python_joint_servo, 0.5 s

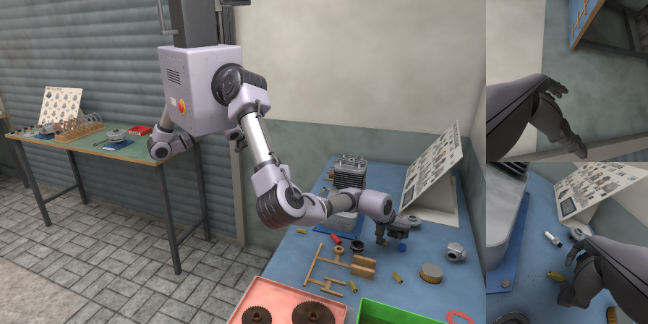R joints -24 49 103 37 -36 14, 392 -489 22, 5 2 -100, 100 3 5, 15, tips 15 26 108, 23 67 109, 5 43 74, -11 40 66, -27 37 59. L joints -30 12 139 158 60 165, 344 282 110, 24 63 -74, -96 26 -8, 96, tips 15 12 123, 26 -105 124, 5 -106 125, -16 -106 122, -40 -102 103. Torso joints 482. Base. Camera -396 -986 707, 44 80 -42, 86 -50 -6
right.servo_j([-0.423, 0.847, 1.801, 0.650, -0.622, 0.237])
right.gripper.move(0.015)
right.move_thumb(0.015, 0.026, 0.108)
right.move_index(0.023, 0.067, 0.109)
right.move_middle(0.005, 0.043, 0.074)
right.move_ring(-0.011, 0.040, 0.066)
right.move_little(-0.027, 0.037, 0.059)
left.servo_j([-0.520, 0.214, 2.429, 2.764, 1.056, 2.879])
left.gripper.move(0.096)
left.move_thumb(0.015, 0.012, 0.123)
left.move_index(0.026, -0.105, 0.124)
left.move_middle(0.005, -0.106, 0.125)
left.move_ring(-0.016, -0.106, 0.122)
left.move_little(-0.040, -0.102, 0.103)
torso.move(0.482)
base.move(0.000, 0.000, 0.000)

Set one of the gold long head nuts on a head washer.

right.servo_j([-0.389, 0.779, 1.747, 0.648, -0.614, 0.155])
left.servo_j([-0.521, 0.210, 2.428, 2.763, 1.054, 2.876])
